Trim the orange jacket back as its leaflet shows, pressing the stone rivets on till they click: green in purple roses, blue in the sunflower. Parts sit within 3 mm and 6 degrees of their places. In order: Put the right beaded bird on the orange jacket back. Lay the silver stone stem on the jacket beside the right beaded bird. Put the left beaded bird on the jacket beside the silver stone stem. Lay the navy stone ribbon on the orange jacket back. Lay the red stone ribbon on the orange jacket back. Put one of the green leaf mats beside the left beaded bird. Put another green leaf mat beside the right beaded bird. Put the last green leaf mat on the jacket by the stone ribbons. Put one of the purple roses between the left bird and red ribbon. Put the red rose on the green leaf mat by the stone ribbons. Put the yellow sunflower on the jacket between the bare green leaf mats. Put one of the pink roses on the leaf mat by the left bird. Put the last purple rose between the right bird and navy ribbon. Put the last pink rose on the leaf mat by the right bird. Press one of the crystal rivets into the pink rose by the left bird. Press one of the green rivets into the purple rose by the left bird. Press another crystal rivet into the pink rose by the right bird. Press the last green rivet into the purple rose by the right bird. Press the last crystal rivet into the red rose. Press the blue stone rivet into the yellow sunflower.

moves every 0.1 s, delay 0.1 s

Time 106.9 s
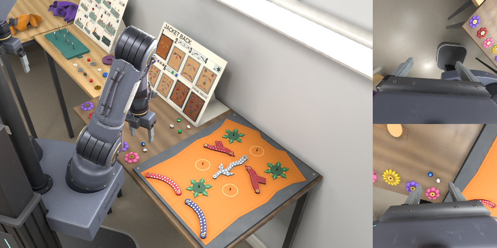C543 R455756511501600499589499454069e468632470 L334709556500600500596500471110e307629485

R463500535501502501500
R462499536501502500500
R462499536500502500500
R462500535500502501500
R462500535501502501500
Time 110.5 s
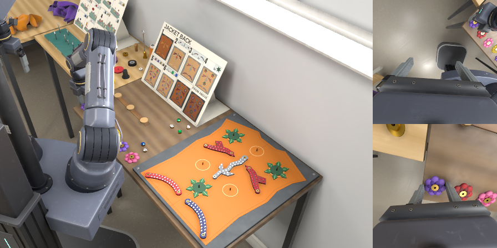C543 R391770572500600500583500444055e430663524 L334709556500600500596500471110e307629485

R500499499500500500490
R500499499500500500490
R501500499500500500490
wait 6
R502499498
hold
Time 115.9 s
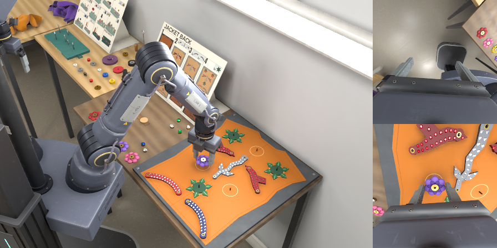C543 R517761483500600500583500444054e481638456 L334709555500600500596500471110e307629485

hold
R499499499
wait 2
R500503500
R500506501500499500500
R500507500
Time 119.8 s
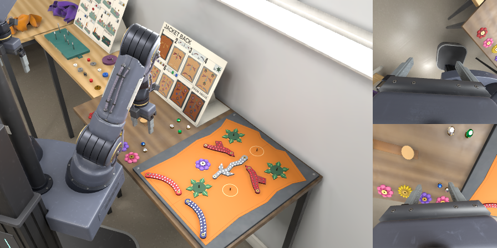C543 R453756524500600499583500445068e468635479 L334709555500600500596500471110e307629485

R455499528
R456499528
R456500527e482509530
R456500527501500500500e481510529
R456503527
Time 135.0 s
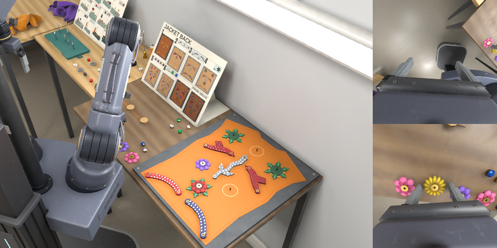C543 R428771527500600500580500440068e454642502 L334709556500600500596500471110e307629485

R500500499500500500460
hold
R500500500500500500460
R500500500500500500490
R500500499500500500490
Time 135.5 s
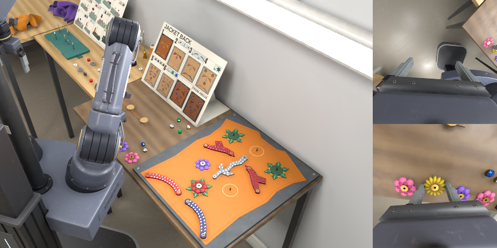C543 R429771528500600500580500440054e454642502 L334709555500600500596500471110e307629485

R500500499500500500490
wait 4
R500494499
R501486499
R505478498
R511474497
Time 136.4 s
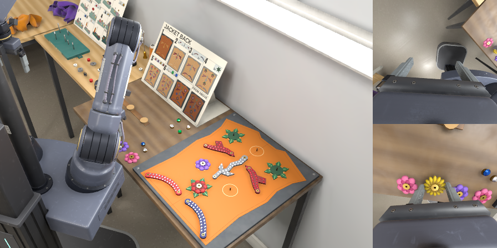C543 R429765527500600500580500440054e456640497 L334709556500600500596500471110e307629485

R523476494
R536480492
R546487491500499500500
R549495490500499500500
R552499489
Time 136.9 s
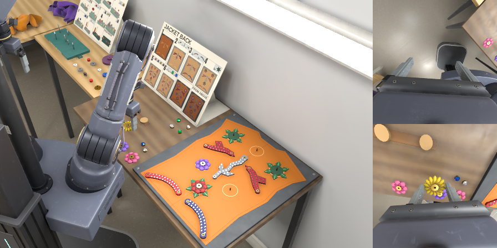C543 R449756524500600500580500441054e468635480 L334709555500600500596500471110e307629485

R551499489
R550499489
R551500490500499499500
R552500490
R552499490
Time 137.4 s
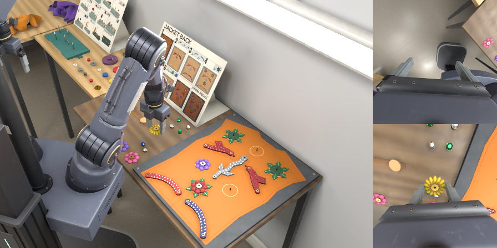C543 R478756518500600500581500441054e475636470 L334709556500600500596500471110e307629485

R550499489
R551499489e515507490
R551500489500499500500e515509492
R550500490e514509495
R550499490
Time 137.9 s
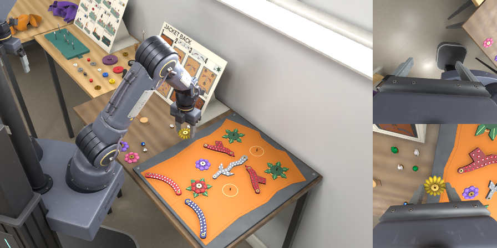C543 R506756513499600500581501442054e483640466 L334709555500600500596500471110e307630485

R552499489500499499500
R550500490
R550499490
R550499489
R550500489
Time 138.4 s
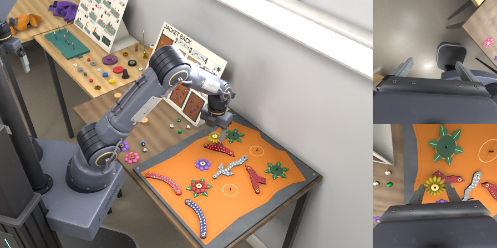C543 R531756508499600500582500443054e490646465 L334709555500600500596500471110e307629485

R550502490
R550503490500499499500
R549505490
R545507491
R537507492
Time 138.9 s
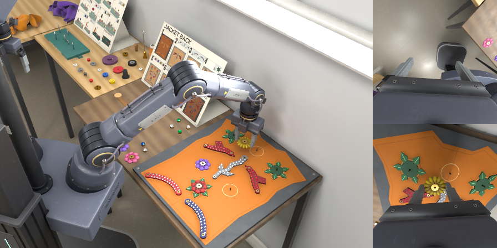C543 R559759503500600500583500444054e501658466 L334709555500600500596500471110e307629485

R526506494
R514503497
R506501499
R501499499500499500500
R499499499
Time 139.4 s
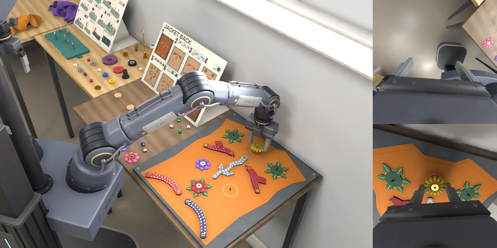C543 R570761501500600500583500444054e507668468 L335709555500600500596500471110e307629485

hold
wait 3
R498498500
hold
hold
hold
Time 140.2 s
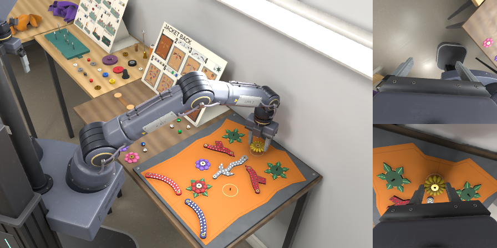C543 R569761501500600500583500444054e507668468 L334709555500600500596500471110e307629485

R499502500500501500500
R498506500
R498507500
R499506499
R499506499
R499507499
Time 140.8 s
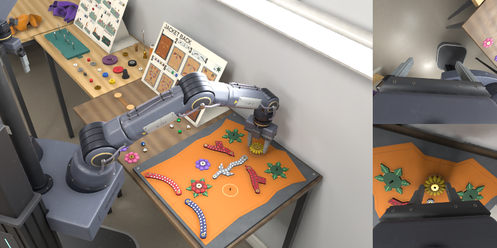C543 R569765501500600500583500444054e508670468 L335709555500600500596500471110e307629485

R499506499
R499505499
hold
hold
hold
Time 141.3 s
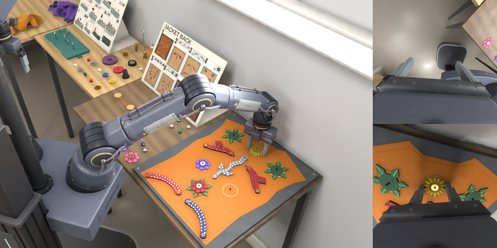C543 R569767501500600500583500444054e509671469 L334709555500600500596500471110e307629485

R499501500500500500514
hold
hold
hold
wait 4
R499494499
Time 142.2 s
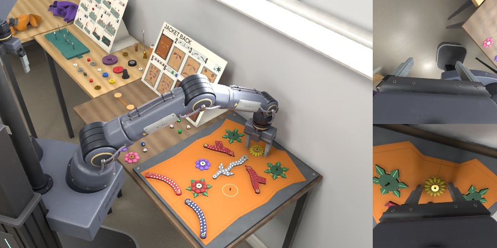C543 R569768501500600500583500444068e509671469 L334709555500600500596500471110e307629485

R499488499
R495482501
R488478502
R475478505
R462482509
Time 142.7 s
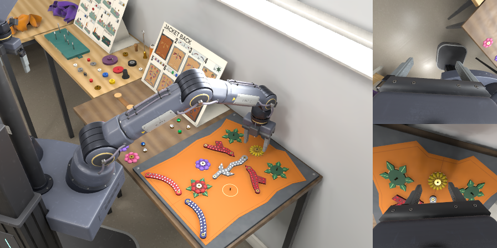C543 R566760502500600500583500444068e506666468 L335709555500600500596500471110e307629485

R453489512e480470494
R449495512
R447498512
R446499513
R447499513
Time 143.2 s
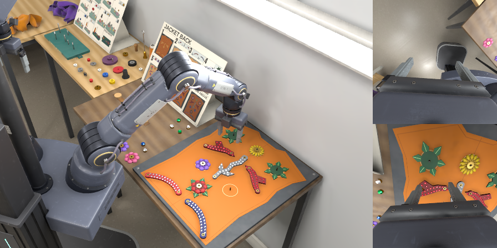C543 R536756510500600500583500444068e493649466 L334709555500600500596500471110e307629485

R447499513
R447499513
R446499513
R448499512
R448499512
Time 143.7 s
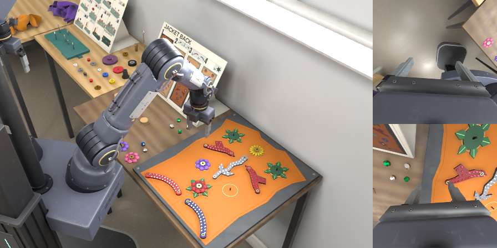C543 R510756516500600500583500444068e485642468 L334709555500600500596500471110e307629485

R448500512
R448499512
R447499513
R448499513
R447500513e490499513
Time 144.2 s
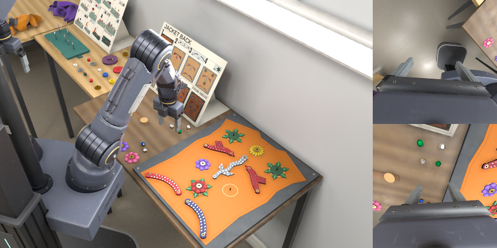C543 R482756523500600500583500444068e477638472 L334709555500600500596500471110e307629485

R447500512e489500515
R449500512e487499518
R449499513e485499521
R447499513e483500523
R447500512e481502524
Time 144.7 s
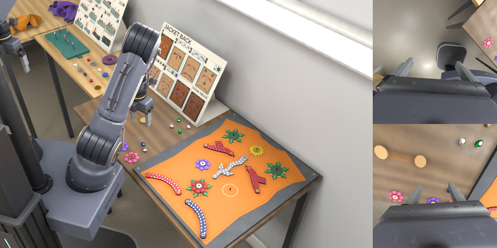C543 R453756531500600500583500444068e470637482 L334709555500600500596500471110e307629485

R448503512
R449507513
R449511512
R451513512
R462513509
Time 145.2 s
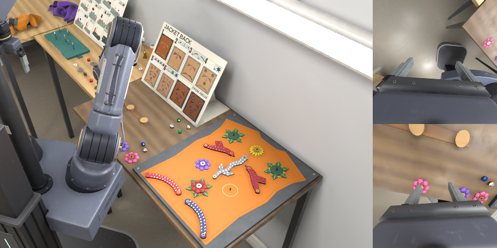C543 R422761539500600500583499444068e453641501 L334709556500600500596500471110e307629485

R472512506
R485507503
R494503501
hold
hold
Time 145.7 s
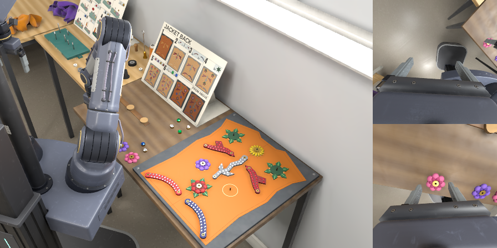C543 R413765541500600500583500444068e447644506 L334709556500600500596500471110e307629485

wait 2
R501500498
R502500498
hold
R501500499
hold
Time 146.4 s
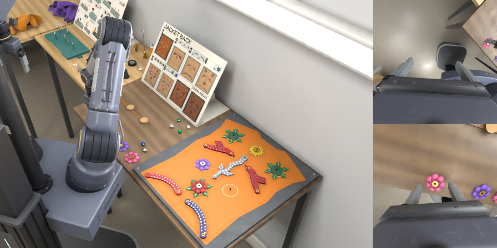C543 R414765540500600500583500444068e447644506 L334709556500600500596500471110e307629485

hold
R501504499
R501508498501499500500
R500510498
R500510499
R500507499500500500500
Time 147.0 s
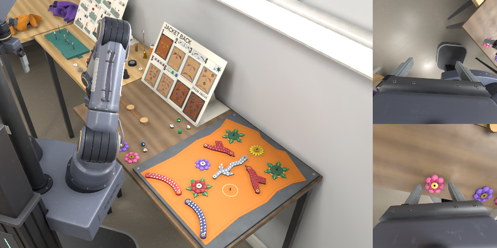C543 R414769540500600500583500444068e445646508 L334709556500600500596500471110e307629485

R500505499
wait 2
R501499499500500500460
R501499499500500500460
R500499499500500500460
hold
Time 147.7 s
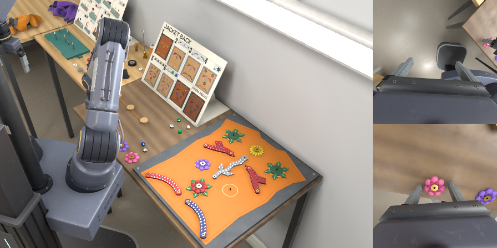C543 R414770540500600500583500444068e445647509 L334709556500600500596500471110e307629485

hold
R501500499500500500460
R501500499500500500490
R500500499500500500490
R500500499500500500490
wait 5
R500494499
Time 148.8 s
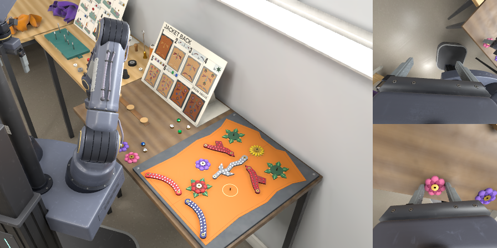C543 R414770540500600500583500444054e445647509 L334709556500600500596500471110e307629485

R501486499
R505479499e513490486
R511474498e518488481
R525475495e524487477
R538479493e528488473
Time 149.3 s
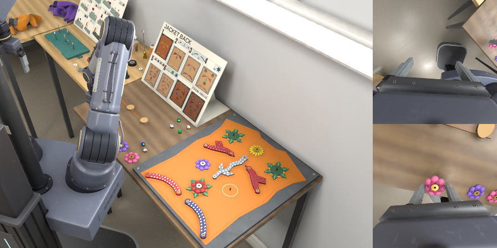C543 R417761540500600500583500444054e450643503 L334709556500600500596500471110e307630485

R548487493e529492474
R553494492e528496476
R554499492e526498479
R554500491
R552499491
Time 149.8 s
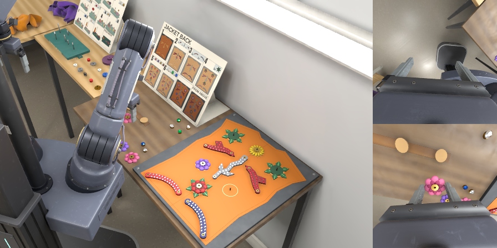C543 R448756536500600500583500444054e467639488 L334709556500600500596500471110e307629485

R552499492
R552500492
R553500492
R553499492
R553499492
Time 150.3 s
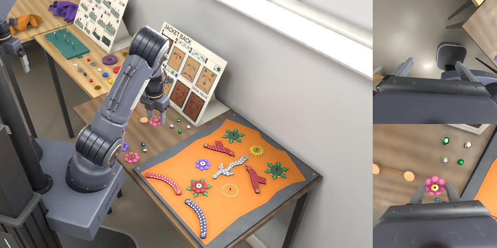C543 R474756532500600500583500444054e475639480 L334709555500600500596500471110e307629485

R553499492
R552499492
R551499493
R552500492
R552500492e518513494
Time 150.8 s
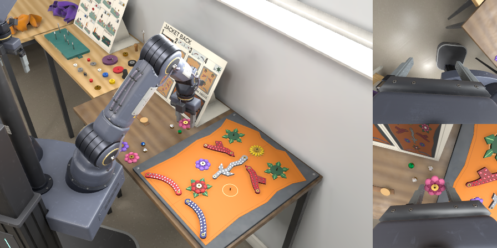C543 R506756528500600500583500444054e485644474 L334709555500600500596500471110e307629485

R553500492
R552501492
R552502492
R550504492
R548505493
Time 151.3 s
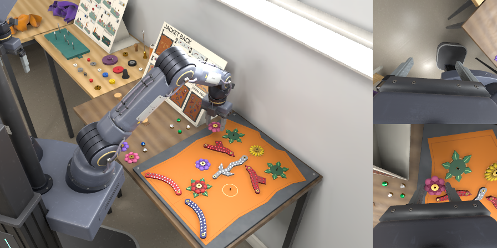C543 R533757524499600500583500444054e493651473 L334709555500600500596500471110e307630485

R539505494
R527504496
R515503498
R506501498
hold
